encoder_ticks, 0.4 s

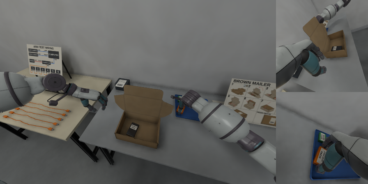R joints 70 39 -59 99 22 -79 70, 790 -196 24, 2 0 -100, 95 -32 2, 78, tips 21 6 153, 30 104 155, 6 104 154. L joints 60 90 -51 123 112 -40 -44, 526 347 177, 6 -12 -99, -49 86 -13, 32, tips 21 -32 153, 30 -84 155, 6 -85 154. Torso joints 468. Base. Camera 203 20 655, 73 18 -66, 24 -97 0
2844,2496,1377,3169,2302,1148,2841,78,21,6,153,30,104,155,6,104,154,2736,3076,1466,3445,3323,1592,1548,32,21,-32,153,30,-84,155,6,-85,154,468,0,0,2048

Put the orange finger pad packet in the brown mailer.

2842,2496,1374,3169,2292,1152,2845,61,22,23,153,30,93,154,6,98,154,2736,3075,1466,3444,3322,1591,1549,31,21,-32,153,30,-84,154,6,-85,154,467,0,0,2048
